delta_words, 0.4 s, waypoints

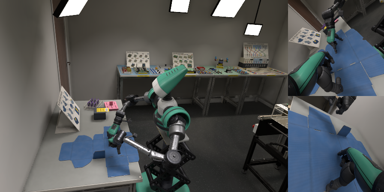R -173 984 1342, -1 100 0, -46 -1 -89, 73, tips 13 -12 121, 15 108 123, 6 44 75, -10 40 66, -21 39 60. L -125 899 1132, -3 100 6, 38 7 -92, 31, tips 16 -15 107, 16 -79 107, 6 -44 74, -10 -40 66, -21 -39 60. Base. Camera 1845, 3 40 92, 100 -7 0

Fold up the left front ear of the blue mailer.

R down 11 away 1 tipaway 0 close 3t501504502i501505498m500500500r500500500l500500500 L right 87 down 60 away 1 tipright 1 close 1t500500500i500500500m500500499r500500500l501500500 B500500500
